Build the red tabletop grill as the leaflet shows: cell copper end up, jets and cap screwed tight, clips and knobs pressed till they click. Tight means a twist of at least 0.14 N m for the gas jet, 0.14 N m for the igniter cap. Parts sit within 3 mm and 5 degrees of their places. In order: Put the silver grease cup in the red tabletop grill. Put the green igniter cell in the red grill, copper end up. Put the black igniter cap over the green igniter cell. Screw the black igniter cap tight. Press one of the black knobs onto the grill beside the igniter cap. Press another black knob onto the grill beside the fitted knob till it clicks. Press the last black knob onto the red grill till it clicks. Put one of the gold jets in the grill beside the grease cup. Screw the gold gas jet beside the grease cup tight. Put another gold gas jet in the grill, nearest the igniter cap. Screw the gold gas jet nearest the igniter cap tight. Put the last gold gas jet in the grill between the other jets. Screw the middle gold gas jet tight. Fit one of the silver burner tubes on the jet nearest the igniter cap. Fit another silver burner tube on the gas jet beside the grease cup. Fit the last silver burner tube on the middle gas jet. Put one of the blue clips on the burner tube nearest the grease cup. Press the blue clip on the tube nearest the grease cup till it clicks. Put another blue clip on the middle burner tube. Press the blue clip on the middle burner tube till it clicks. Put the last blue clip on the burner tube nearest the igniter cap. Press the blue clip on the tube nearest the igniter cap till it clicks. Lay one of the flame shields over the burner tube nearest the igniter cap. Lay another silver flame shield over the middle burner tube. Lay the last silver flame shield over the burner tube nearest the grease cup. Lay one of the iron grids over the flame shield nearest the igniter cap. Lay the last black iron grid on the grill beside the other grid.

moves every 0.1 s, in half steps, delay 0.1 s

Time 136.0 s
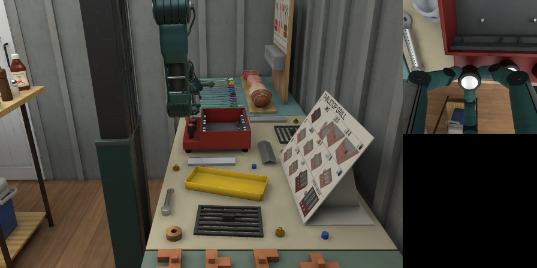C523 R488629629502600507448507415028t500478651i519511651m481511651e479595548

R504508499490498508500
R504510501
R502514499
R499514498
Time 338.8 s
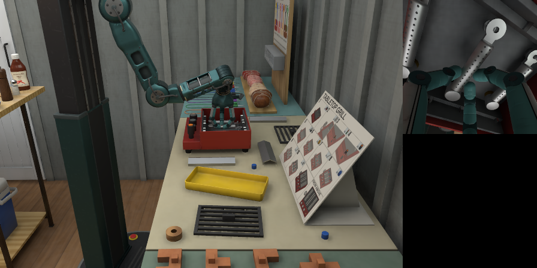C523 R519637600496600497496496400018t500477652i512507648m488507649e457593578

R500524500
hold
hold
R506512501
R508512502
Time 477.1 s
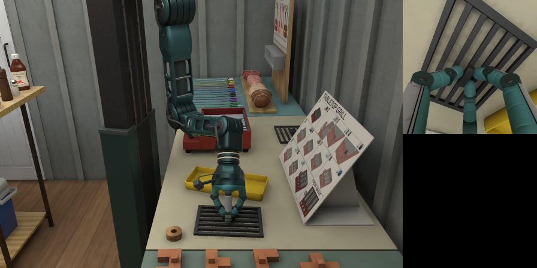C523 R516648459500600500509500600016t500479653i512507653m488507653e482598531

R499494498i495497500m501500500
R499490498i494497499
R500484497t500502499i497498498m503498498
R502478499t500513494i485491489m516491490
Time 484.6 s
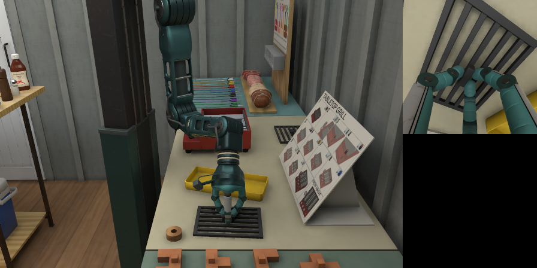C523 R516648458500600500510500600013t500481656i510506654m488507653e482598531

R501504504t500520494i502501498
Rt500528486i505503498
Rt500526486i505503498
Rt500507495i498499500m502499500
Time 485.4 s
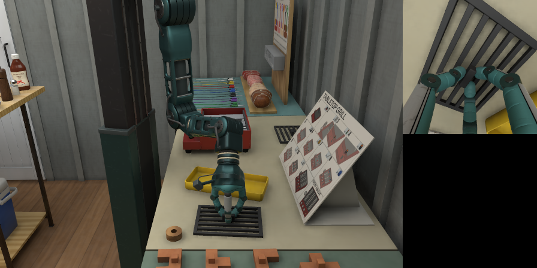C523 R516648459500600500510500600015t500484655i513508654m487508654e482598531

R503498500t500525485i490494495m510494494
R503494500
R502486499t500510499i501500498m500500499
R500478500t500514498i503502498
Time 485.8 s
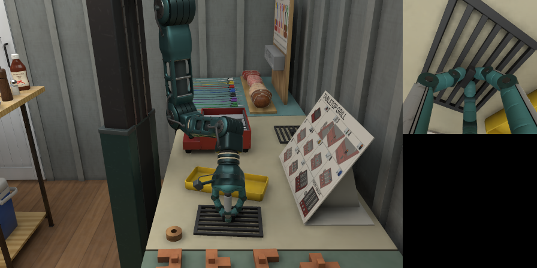C523 R516648459500600500510500600013t500484653i512507654m487507653e482598531

R500470500t500513499i505503499m502499498
R500464500t500520494i502501498m504498497
R500466500t500524488i496498497m507496496
R500478500t500505495i496497499m504498499
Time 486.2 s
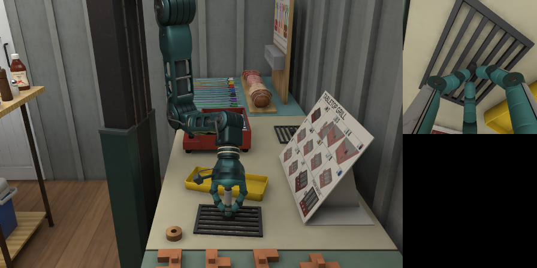C523 R516643459500600500510500600009t500496653i517510653m487507652e482598531

R500490500t500494500m501499500
Rt500490503i498499501m500500501
Rt500492503
hold
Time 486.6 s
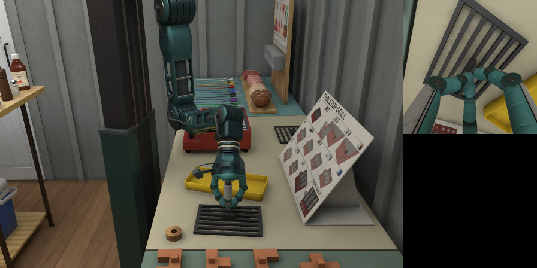C523 R516640459500600500510500600005t500496651i513508652m488507652e482598530

Rt500492501
Rt500488500i504503500m495503500
Rt500484500i509505500m490506500
Rt500485500i512507500m488507500
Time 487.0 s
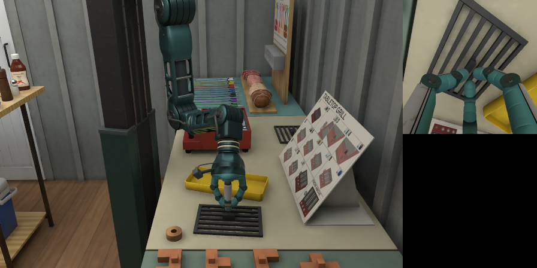C523 R516640459500600500510500600013t500486653i513508652m487508652e482598530

Ri509505500
hold
hold
hold
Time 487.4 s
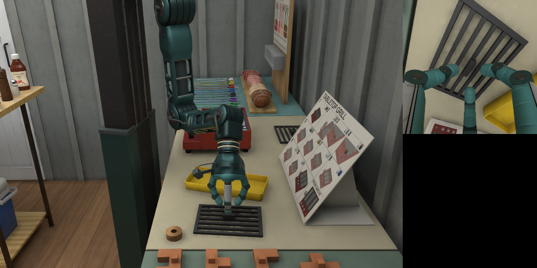C523 R516640459500600500510500600040t500472653i524514652m475514652e482598530

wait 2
R501504504500502500500
R500508507500504500500
R500520507
R502530503
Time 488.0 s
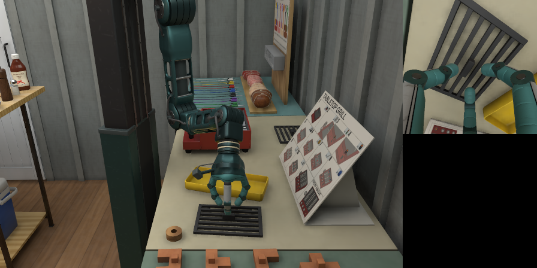C523 R516641460500600500512500599041t500472653i525514652m475514653e482598531

R501532502
R500526500
R500520500
R500514500
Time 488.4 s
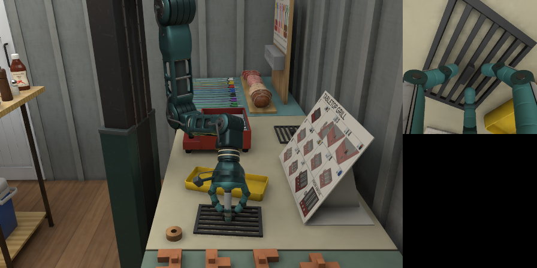C523 R516647460500600500512500599041t500472653i525514652m475514653e481598532

hold
R500502500
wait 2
Rt500506500i495497500m505497500
Rt500512500i491495500m510494500
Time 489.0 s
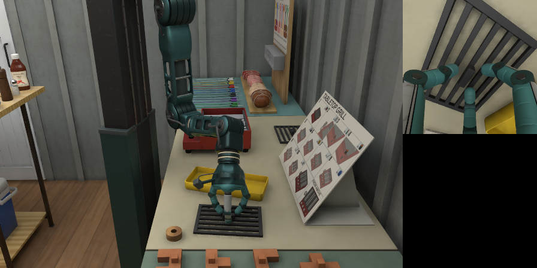C523 R516648460500600500512500599039t500473653i524514652m476514652e481598532

Rt500512500i490494500m510494500
Rt500503500i497498500m503498500
Rt500506497i493496496m507496496
Rt500511494i487493492m513493492
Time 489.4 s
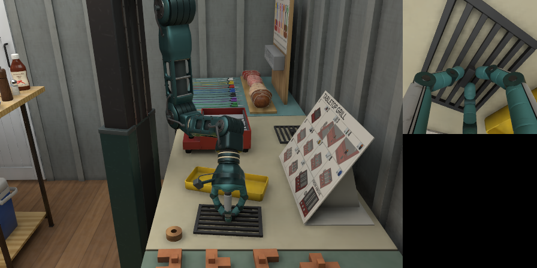C523 R516648460500600500512500599020t500481653i516509652m484509652e481598532

Rt500515492i484491490m516491490
Ri488493493m512493493
Rt500515493i490494495m510494495
Ri492495496m508495496
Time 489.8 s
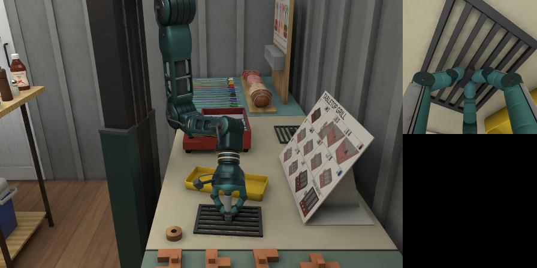C523 R516648460500600500512500599010t500482652i509505648m491505649e481598532

Ri492495496m508495496
Rt500516492i492494495m508494495
Ri493494495m508494495
Ri493494495m507494495
Ri493494495m507494495
Ri493493495m507493495
R499496498i493493496m507493496
R499494498i494493496m506493496
R500494500t500517491i494493495m506493495
R500492500i494492495m506492495
Ri494492495m506492495
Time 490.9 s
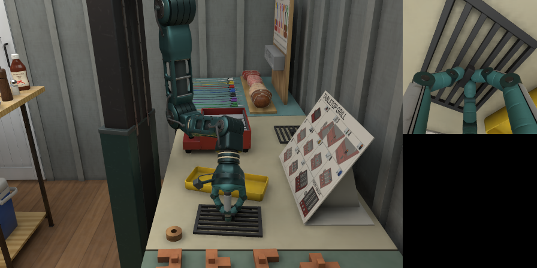C523 R516648460500600500512500599010t500482652i509505649m491505649e481598532

Ri495492495m505492495
Ri495492496m505492496
Ri495491496m505491496
Ri495491496m505491496
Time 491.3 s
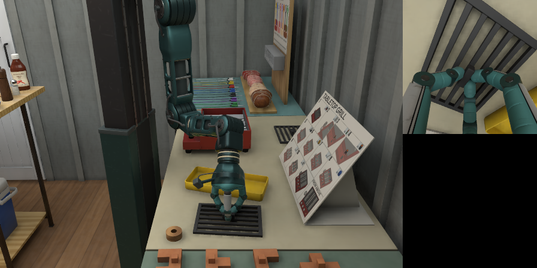C523 R516648460500600500512500599010t500482652i509505649m491505649e481598532

R500492500i495491496m505491496
R500488500i496491496m504491496
R500486500i496491496m504491496
R501488502t500518491i496491496m504491496
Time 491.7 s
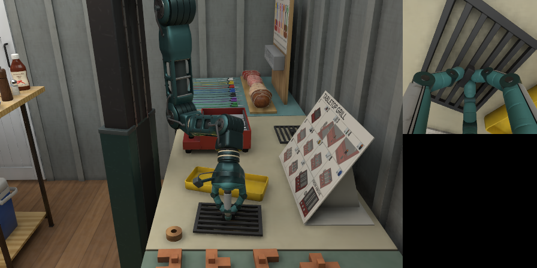C523 R516646460500600500512500599010t500482652i509505649m491505649e481598532

R501486502i496491496m504491496
R500488500i497491496m504491496
Rt500517491i497491496m503491496
Ri497491496m503490496
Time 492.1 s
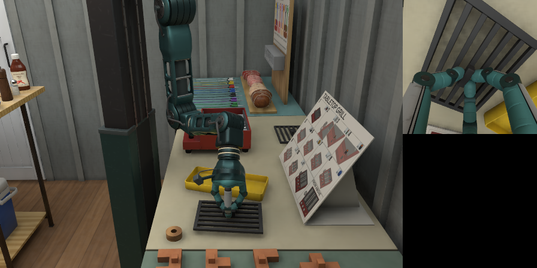C523 R516645460500600500512500599010t500482652i509505649m491505649e482598531

Rt500518491i497490496m503490496
Rt500518490i497490496m503490496
R498488501i498490496m502490496
R498474501i498490496m502490496
R501458502i498490497m502490497
R501448502500502497500t500517491i498490497m502490497
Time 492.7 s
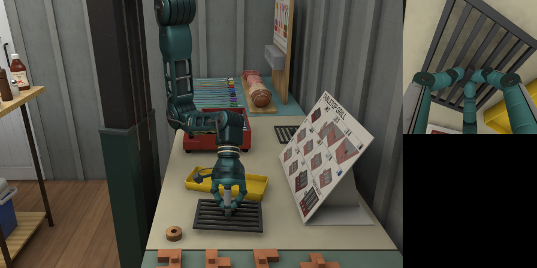C523 R516643460500600500512500599010t500482652i509505649m491505649e482598531

R503448505503508493500i498490497m502490497
R509452509505516487500t500518491i498490497m502490497
R516456516508524480500t500518490i499490497m502490496
R523458525510526476500i499490497m502490496
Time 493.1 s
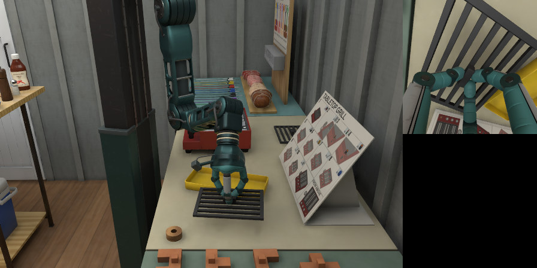C523 R518632461507600502519497598010t500482652i509505649m491505649e483598529

R530462532510528473500i499490497m502490496
R535464539510526473500i499490497m501490497
R539468544512526472500i499490497m501490497
R542470546513526474500i499490497m501490497
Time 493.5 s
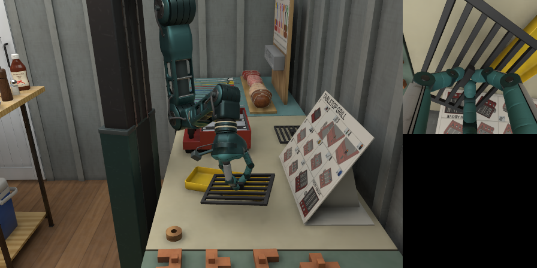C523 R524626467524597505535486593010t500482652i510506649m491505649e483598529

R544472547513526474500i499490497m501490497
R544474547515524472500i499490497m501490497
R542476549515524472500i499490497m501490497
R543476550515524472500i499490497m501490497
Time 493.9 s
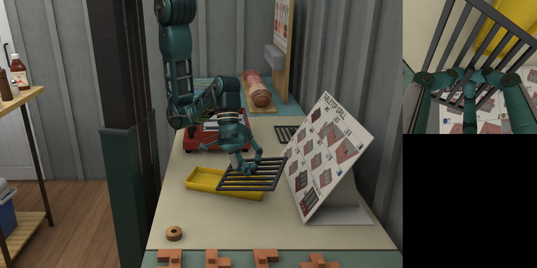C523 R533620477544589507547470583010t500482652i510505649m491505649e482598531

R542478551516524474500i499490497m501490497
R543482550517526473500i499490497m501490497
R540486550519526474500i499490497m501490497
R540490550518524477500i499490497m501490497
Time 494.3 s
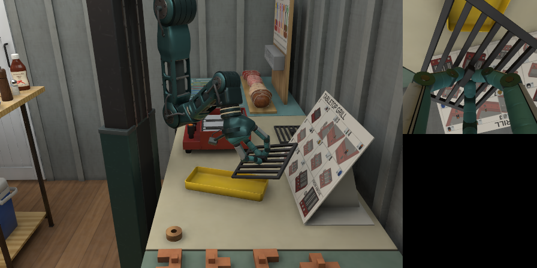C523 R543616488562578507553452569010t500482652i510505649m491505649e478598535

R538494549520524480500i499490497m501490497
R538498549522524482500t500515493i489494493m511494493
R535500546524524485500
R535504546525522487500
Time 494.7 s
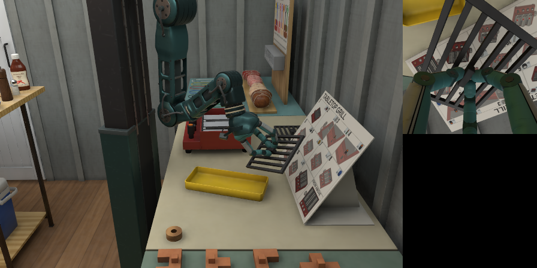C523 R553615499574567505557434549009t500482652i509505648m492505649e473598538

R535506546525522490500i492495495m508495494
R534506547526522491500
R532506548526524491500
R530504550527524493500
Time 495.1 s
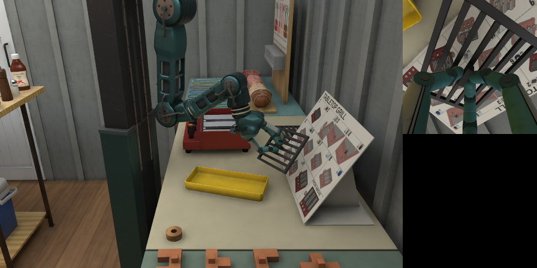C523 R560616508579561504558424529007t500481653i507504648m493504648e472598537

R530502550528522495500i493496496m507495496
R529500548529522496500
R528500549529522496500
R524498551529522499500
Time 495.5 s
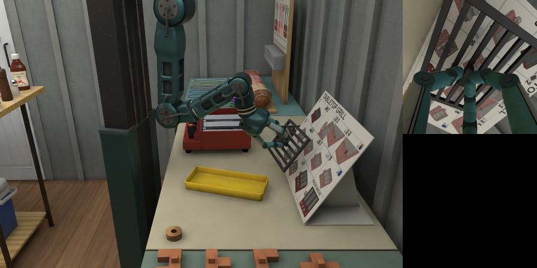C523 R567618518581558501558419503007t500481653i507504648m493504648e473598535

R517494542522518499500i494495495m506495495
R508494521512510499500t500517491i494495495m506495495
Ri494495495m506495495
Ri494495496m506495496
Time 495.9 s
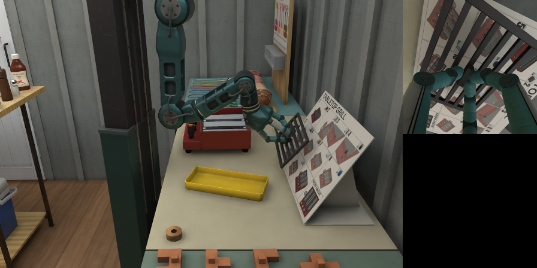C523 R571618526582558499557419484007t500481653i507504648m493504648e474598534

Ri494495496m506495496
Ri495495496m506495496
R500496503502500499500i494495496m506494496
R505494521512508499500i495495496m505494496
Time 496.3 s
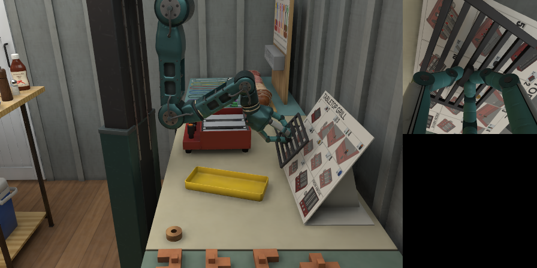C523 R571618526582557500557419483007t500481653i507504648m493504648e474598534

R512488541523518501500i495494496m505494496
R513484552528524502500i495494496m505494496
R511480553531524502500i495494496m505494496
R507478554530524504500i495494496m505494496
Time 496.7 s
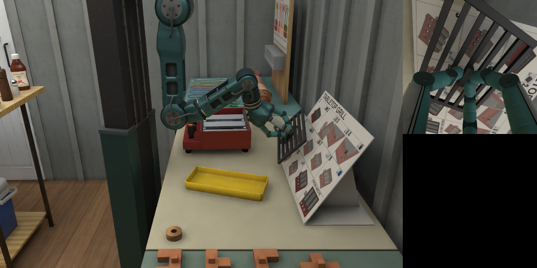C523 R573616534581558498554424463007t500481653i507504648m493504648e477598533

R503476552531522505500i495494496m505494496
R500474552529522506500i495494496m505494496
R499472550529522506500t500518491i495494496m505494496
R500468552530522508500i495494496m505493496
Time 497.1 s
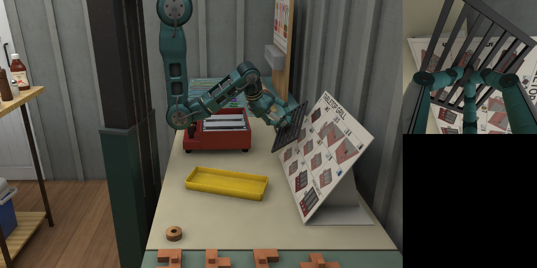C523 R574611545578562497548437440007t500481653i507504648m493504648e482598533

R497468551529522509500i495494496m504493496
R494468551527522510500i495493496m504493496
R490468551528522512500i496493496m504493496
R487468551528522515500i496493496m504493496
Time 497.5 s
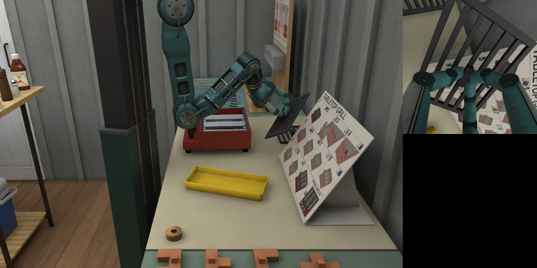C523 R573606556573569498541454421007t500481653i507504648m493504648e488598534

R484470550526522516500i496493496m504493497
R476476549526522519500i496493496m504493497
R467482550524522520500i496493496m503493497
R455494547520520525500i496493496m504493496
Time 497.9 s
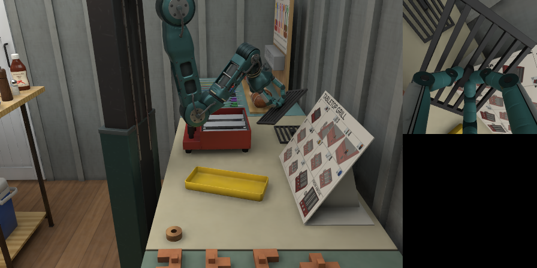C523 R570601565565576499532472410007t500481653i507504648m493504648e493597536

R445504544518518529500i496493496m504493496
R437514540515518531500i496493496m503493496
R431520537512516533500i496493496m503493496
R424524532510516535500i496493497m503493497
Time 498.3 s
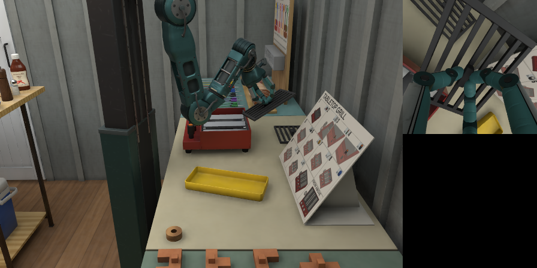C523 R557603576545589502521491403007t500481653i507504648m493504648e493597538

R421526527508514536500i496493496m503493497
R417526522506514535500t500516492i492495495m508495495
R417524518504514537500
R420520512503512535500
